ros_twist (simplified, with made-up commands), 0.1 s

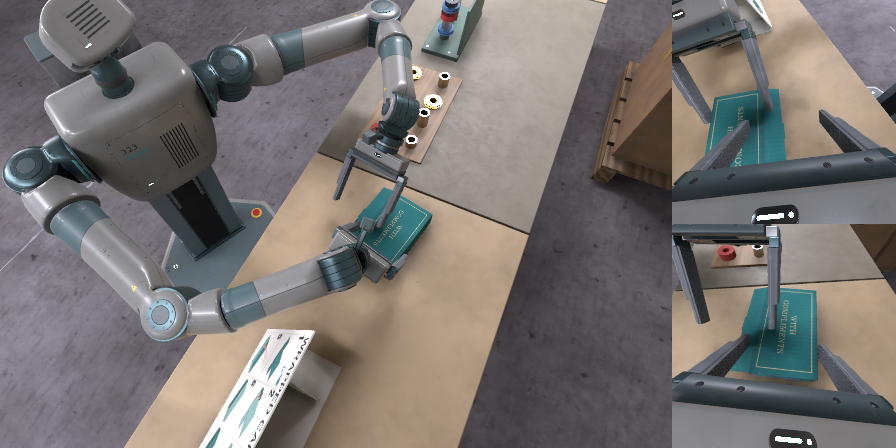R 587 291 929, -22 62 -75, 97 23 -9, 127. L 484 312 935, 19 -62 -76, -97 -24 -5, 128. Base. Camera 887 -32 1855, -39 26 -88, 62 78 -4

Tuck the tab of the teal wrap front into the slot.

right_twist: {linear: {x: 0.007, y: 0.005, z: -0.017}, angular: {x: 0.00, y: 0.00, z: 0.00}}
right_gripper: {position: 0.128}
left_twist: {linear: {x: -0.001, y: 0.000, z: 0.059}, angular: {x: 0.00, y: 0.00, z: 0.00}}
left_gripper: {position: 0.128}
cmd_vel: {linear: {x: 0.000, y: 0.000}, angular: {z: 0.00}}
